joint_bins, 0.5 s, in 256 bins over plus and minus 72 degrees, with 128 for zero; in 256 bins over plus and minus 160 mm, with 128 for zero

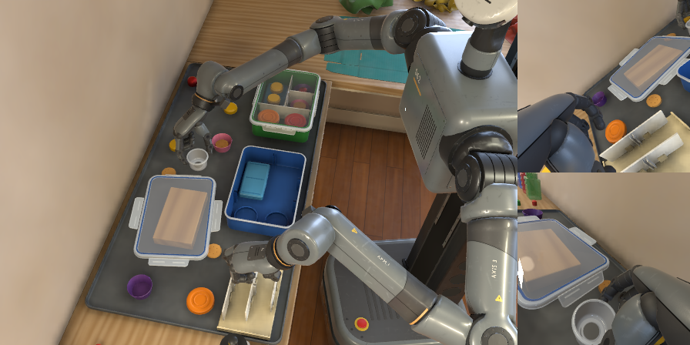R joints 39 50 -42 90 69 -52 25, 650 -162 39, -16 33 -93, 95 30 -5, 36, tips 17 9 124, 26 79 125, 6 44 75, -13 40 67. L joints 8 67 -11 131 52 -71 31, 523 270 147, 1 1 -100, -97 26 -1, 30, tips 17 -15 108, 27 -78 109, 6 -44 75, -13 -41 66. Torso joints 623. Camera 549 785 1126, -5 -63 -78, -100 7 0

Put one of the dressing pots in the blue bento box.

128 128 128 128 128 128 128 52 128 130 128 128 126 127 128 128 126 128 128 126 128 128 128 128 128 128 128 78 128 128 128 128 128 128 128 128 128 128 128 128 128
